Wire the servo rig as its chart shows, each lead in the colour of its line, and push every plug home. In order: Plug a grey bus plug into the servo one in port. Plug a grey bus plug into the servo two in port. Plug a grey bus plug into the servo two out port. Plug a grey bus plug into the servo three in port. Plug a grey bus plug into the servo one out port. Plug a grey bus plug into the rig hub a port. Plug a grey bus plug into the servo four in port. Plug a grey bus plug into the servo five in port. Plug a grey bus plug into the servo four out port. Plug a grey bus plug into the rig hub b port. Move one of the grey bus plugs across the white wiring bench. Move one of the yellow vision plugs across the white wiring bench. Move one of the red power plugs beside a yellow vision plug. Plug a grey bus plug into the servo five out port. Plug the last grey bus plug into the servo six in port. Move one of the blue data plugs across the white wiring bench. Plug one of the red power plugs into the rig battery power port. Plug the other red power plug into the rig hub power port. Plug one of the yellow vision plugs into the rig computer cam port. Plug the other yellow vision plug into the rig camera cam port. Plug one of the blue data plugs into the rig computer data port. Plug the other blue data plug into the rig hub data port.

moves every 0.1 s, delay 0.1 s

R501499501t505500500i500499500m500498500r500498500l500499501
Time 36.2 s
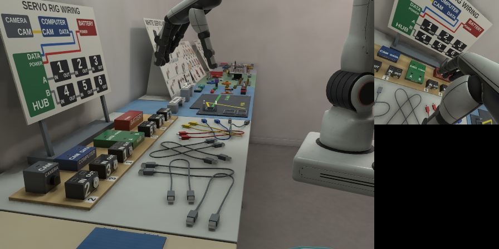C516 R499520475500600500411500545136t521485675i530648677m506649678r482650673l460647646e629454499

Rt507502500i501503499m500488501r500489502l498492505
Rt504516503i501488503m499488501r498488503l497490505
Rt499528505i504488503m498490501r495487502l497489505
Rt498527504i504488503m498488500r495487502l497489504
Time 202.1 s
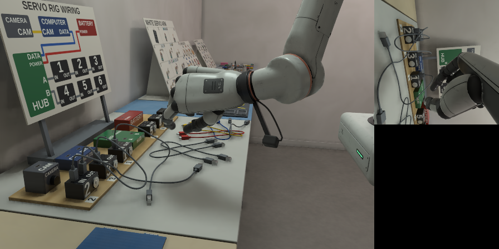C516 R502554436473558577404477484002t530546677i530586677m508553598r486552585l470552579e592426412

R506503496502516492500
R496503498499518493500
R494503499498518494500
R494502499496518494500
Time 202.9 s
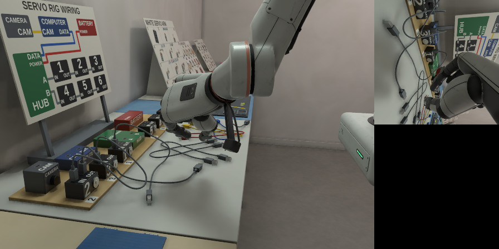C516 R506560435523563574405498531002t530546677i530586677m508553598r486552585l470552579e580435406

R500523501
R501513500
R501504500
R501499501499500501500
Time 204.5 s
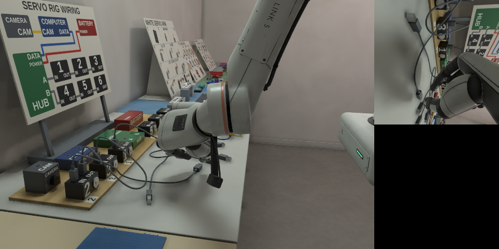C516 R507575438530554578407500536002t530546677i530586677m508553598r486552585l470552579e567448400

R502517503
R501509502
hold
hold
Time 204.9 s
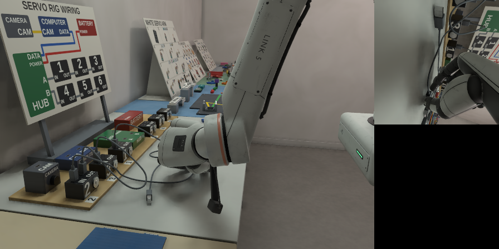C516 R507580439531550581406501535002t530546677i530586677m508553598r486552585l470552579e563452399

hold
Rt498511497i500495498
Rt498512497
Rt499511497i501495499
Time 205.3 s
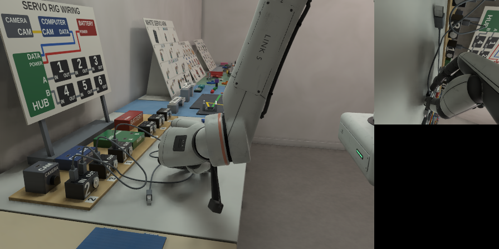C516 R507580439531550581406500535000t529550676i530584677m508553598r486552585l470552579e564452399

Rt501512496i501495498
Rt502511496
hold
R501500500t502509497
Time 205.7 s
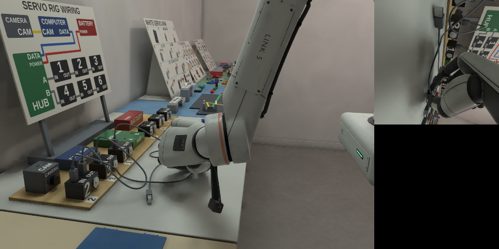C516 R507580439531550581406500535000t528554675i532586677m508553598r486552585l470552579e564452399

Ri499493498
hold
hold
R501485501t505508497
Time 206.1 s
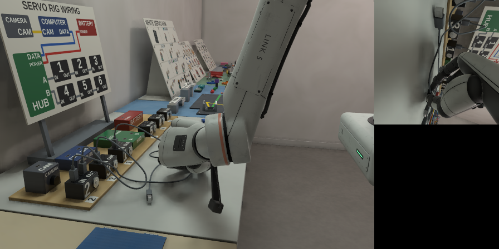C516 R507580439531550581406500535000t528554675i532586677m508553598r486552585l470552579e564452399

R501471501t506508497
R501465502500499500500
R501469505500497500500
R499478510500492500500t500508498
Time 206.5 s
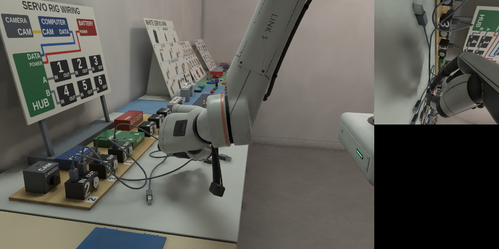C516 R507569440529550581406500534000t533554674i532586677m508553598r486552585l470552579e571442402

R498486516500487500500t498508498
R498490521499484501500
R498490524497483501500
R497489527496482501500
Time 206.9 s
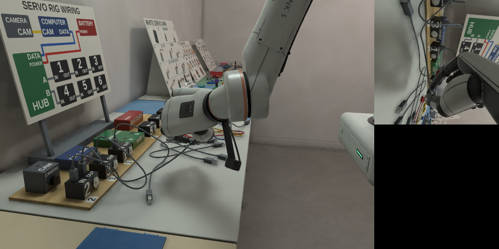C516 R505563446515551585401500517000t531554675i532586677m508553598r486552585l470552579e577436408

R496489528496482501500
R496492521497482501500
R495495513500482502500
R491498509501482504500
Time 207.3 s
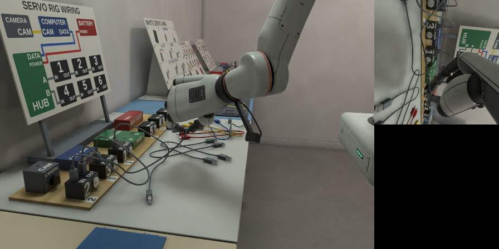C516 R501559457489555583401500487000t531554675i532586677m508553598r486552585l470552579e587427421

R486499509500482505500
R482499510499482505500
R481498511498482504500
R484498511497482503500
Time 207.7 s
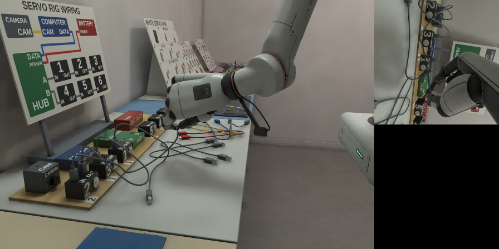C516 R493558460464553577408494461000t531554675i532586677m508553598r486552585l470552579e587427428

R489498510496481503500
R495498509496481502500
R500498507496482500500
R503498505496484499500
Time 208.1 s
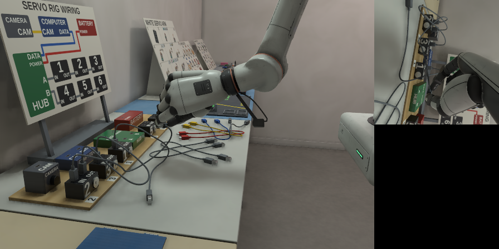C516 R487558463444554562422490438000t531554675i532586677m508553598r486552585l470552579e589427438

R503498505497485499500
R497498507499484498500
R492498508500483498500
R490498508502483497500
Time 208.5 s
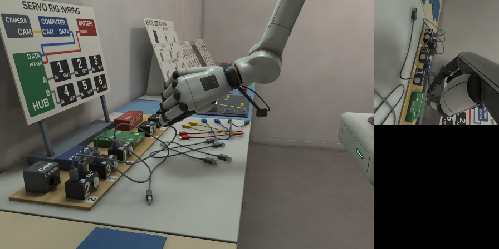C516 R486557464432557546439491421000t531554675i532586677m508553598r486552585l470552579e591427445

R490498508503482497500
R490499507503482497500
R489501506502483498500
R487504504499484501500
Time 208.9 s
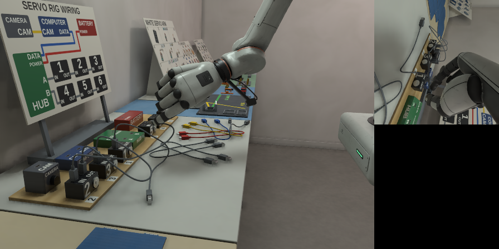C516 R481557466424558530462497408000t531554675i532586677m508553598r486552585l470552579e588430452

R485507502496483503500
R485509501496483504500
R486508502497483504500
R486508501497482504500
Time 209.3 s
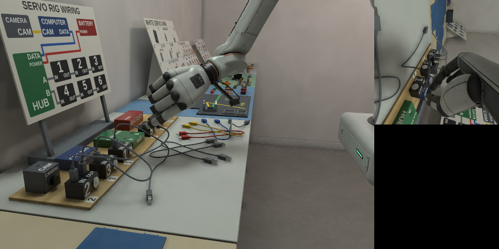C516 R475560466418556510483494402000t531554675i532586677m508553598r486552585l470552579e581437459

R487507501498482503500
R487507501500482503500
R487505501501483504500
R488506500502483503500
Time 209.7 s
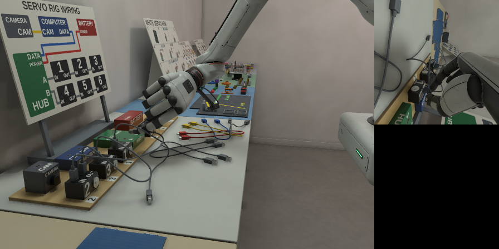C516 R468563465416552483515491401000t531554675i532586677m508553598r486552585l470552579e570453469

R488506500504483503500
R489505500504484502500
R491505499504487502500
R494510499503491501500
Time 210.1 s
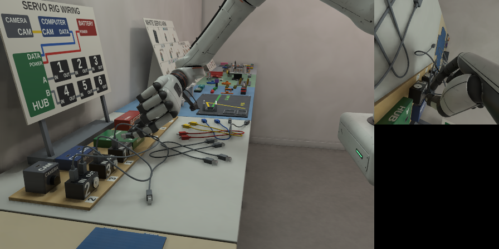C516 R464566464421550464540497408000t531554675i532586677m508553598r486552585l470552579e563464472

R498514500502496501500
R500511500
R501506500
Rt502508498
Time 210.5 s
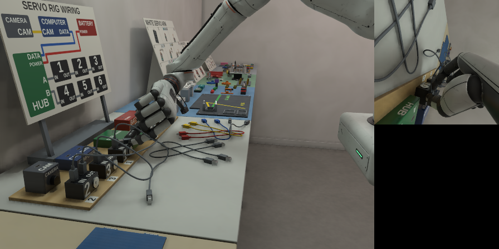C516 R463570463423550460545500411000t530554675i532586677m508553598r486552585l470552579e561468473

Rt503507498
Rt505507498
hold
Rt499506500i499495500
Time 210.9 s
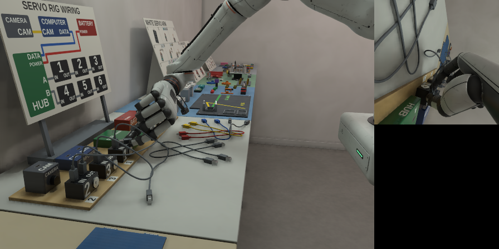C516 R463571463423550461545500411000t530555675i532587677m508553598r486552585l470552579e561468473

Rt499520493i499489496
Rt497520493
Ri499488495
Rt500516494i499486496
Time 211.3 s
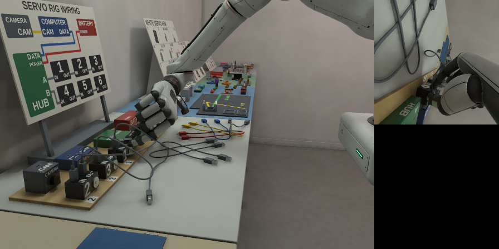C516 R463571464423550461545500411000t526558675i531589678m508553598r486552585l470552579e561468473

Rt503515495
Rt506514495
hold
hold
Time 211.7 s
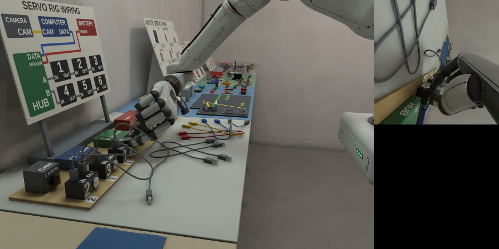C516 R463571464423550461545500411000t526558675i532589678m508553598r486552585l470552579e561468473

hold
R505491501500501499500
R510483503500503497500
R512485505501508494500
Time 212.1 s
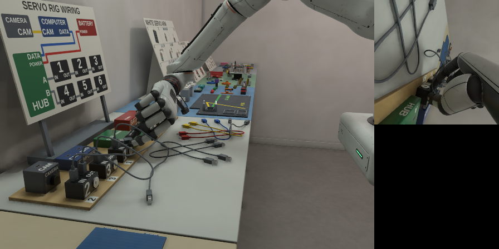C516 R464569464423551461544499410000t527558675i532589678m508553598r486552585l470552579e563464472

R511495505501512490500
R510501505500513488500
R510503505501514488500
R510504505501514489500
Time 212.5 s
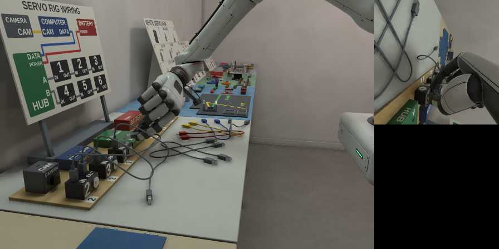C516 R468568467426563475527495404000t528558675i532589678m508553598r486552585l470552579e568456470

R510503505501514489500
R511504506502515489500
R511504506503515489500
R511505505503514489500
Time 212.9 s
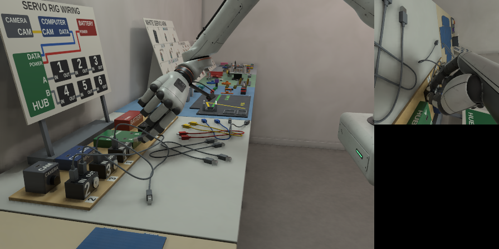C516 R473571471434575493504494400000t528558675i532589678m508553598r486552585l470552579e572449466

R510505506502514490500
R506505505502512492500
R501504505502509494500
R493505504502505497500
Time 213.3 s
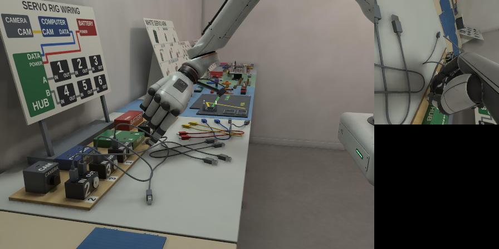C516 R476574474445583507484498401000t528558675i532589678m508553598r486552585l470552579e573445463

R487506504501503499500
R488504503
R493499502
R497495501501500503500
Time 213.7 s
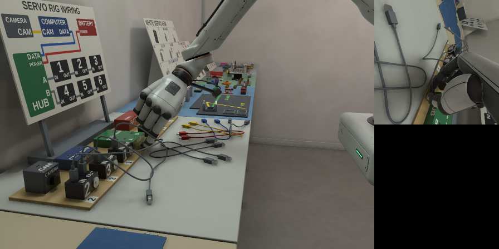C516 R471577476447584510480500402000t528558675i532589678m508553598r486552585l470552579e571448464

R498492501502500505500
R497491501501500506500
R495493501501500506500
R494494501501500505500
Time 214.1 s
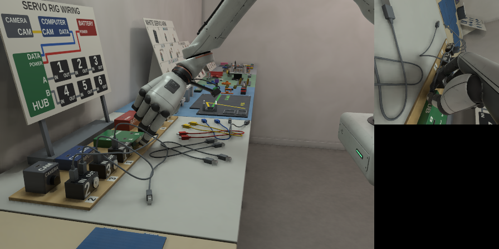C516 R470574477442580511480500402000t529558675i532589678m508553598r486552585l470552579e572447463

R494495501501500505500
R496498501501500506500
R497500501502500506500
R497499501502500506500
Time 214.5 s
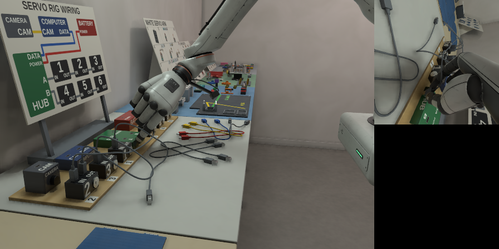C516 R467572477436575513480500402000t529558675i532589678m508553598r486552585l470552579e572446463

R496498501501500506500
R496498501501500506500
R497496501501500505500
R500484500501500504500
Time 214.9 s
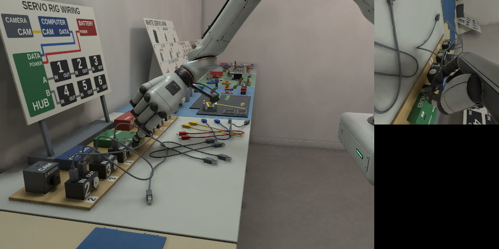C516 R465571477430570514481500402000t530558675i532589678m508553598r486552585l470552579e572447464

R503473499
R503469497500500500500
R501474495499499498500
R492484491498499495500
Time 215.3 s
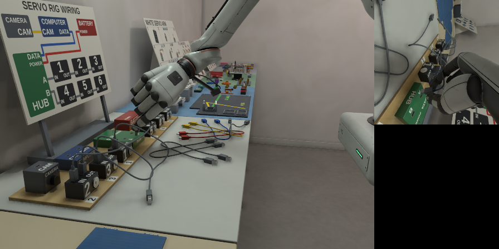C516 R465561477428568514480500402000t529558675i532589678m508553598r486552585l470552579e577441460

R483492485497499491500
R473496478496499487500
R469497475497500486500
R474498479498501488500
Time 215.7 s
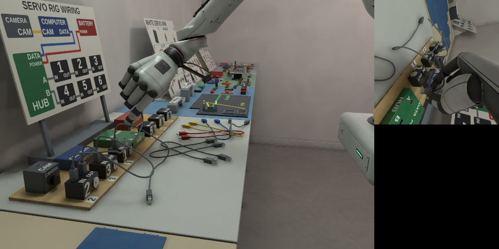C516 R457558469440579510482499402000t529558675i532589678m508553598r486552585l470552579e570445457

R483500485499501492500
R492506492500501496500
R496512496
R500509499
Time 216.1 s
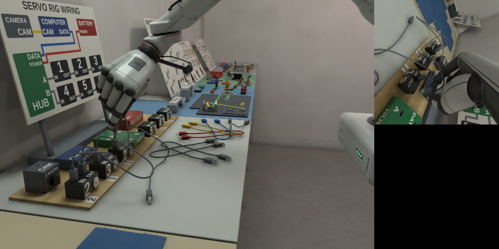C516 R451560463450586510481500402000t529558675i532589678m508553598r486552585l470552579e566448455

R501502500
hold
hold
hold
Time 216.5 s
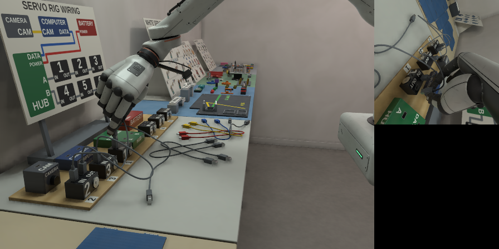C516 R450563463449586510480500402000t529558675i532589678m508553598r486552585l470552579e565449455

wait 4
R504500501495500502500
R508501502491500504500
R510501504489501505500
R509501503489501506500
